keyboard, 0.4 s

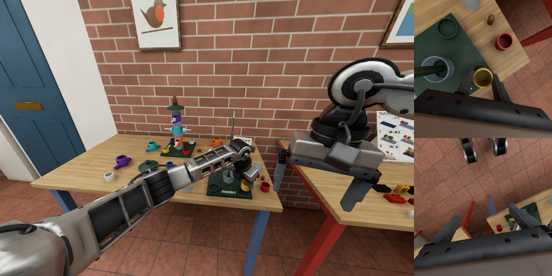R 209 223 206, 0 100 0, -92 0 40, 110. L 170 437 456, 28 94 20, 59 0 -80, 39. Base. Camera 498, 0 43 90, 100 0 0

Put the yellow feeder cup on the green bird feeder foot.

L> f4 x6
